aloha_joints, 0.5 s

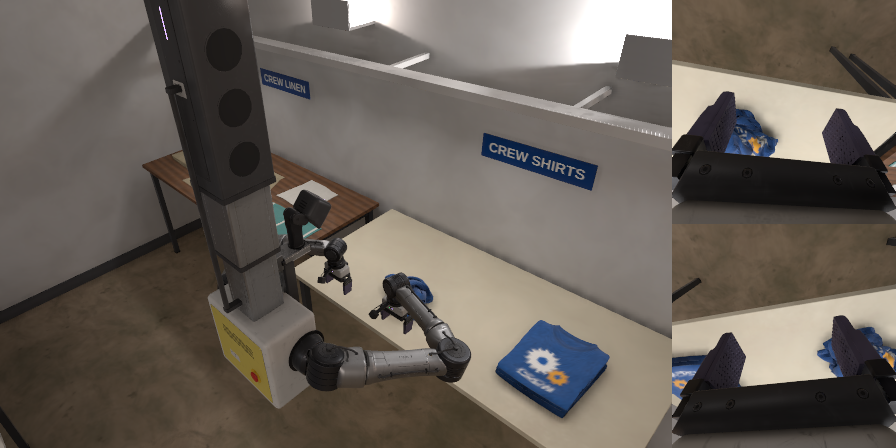R joints 75 36 -78 114 80 -98 76, 463 -124 235, 0 0 -100, 0 100 0, 94. L joints 73 45 -76 115 80 -97 68, 467 187 228, 0 0 -100, 0 100 0, 94. Torso joints 389. Base. Camera -512 -966 1529, 54 63 -55, 73 -68 -7
[1.270, 0.780, -1.328, 2.006, 1.389, -1.685, 1.190, 1.00, 1.305, 0.628, -1.357, 1.983, 1.395, -1.705, 1.320, 1.00, 0.389, 0.000, 0.000, 0.000]

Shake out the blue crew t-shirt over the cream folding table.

[1.269, 0.782, -1.328, 2.009, 1.390, -1.685, 1.191, 1.00, 1.304, 0.628, -1.358, 1.985, 1.395, -1.705, 1.323, 1.00, 0.389, 0.119, -0.001, 0.000]
